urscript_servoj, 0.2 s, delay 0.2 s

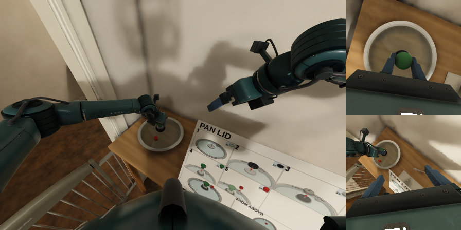R joints 110 62 -86 134 -95 77 54, 411 -170 1210, 52 22 -82, 37 -93 -1, 110. L joints 80 26 -99 85 -116 57 42, 573 70 956, 39 -17 -91, -43 -90 -2, 40. Torso joints 496. Base. Head 0 42. Camera 114 0 1430, 74 0 -67, 0 -100 0
servoj([1.9210, 1.0835, -1.4998, 2.3402, -1.6590, 1.3460, 0.9357]) # right
rq_move(1) # right
servoj([1.3999, 0.4605, -1.7256, 1.4915, -2.0202, 0.9965, 0.7335]) # left
rq_move(163) # left
set_torso([0.496])
set_base([0.000, 0.000, 0.0000])
set_head([-0.0015, 0.7342])

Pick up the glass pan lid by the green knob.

servoj([1.9210, 1.0844, -1.4999, 2.3431, -1.6602, 1.3460, 0.9377]) # right
servoj([1.4834, 0.6527, -1.6908, 1.7746, -1.9937, 1.0913, 0.7808]) # left
rq_move(186) # left
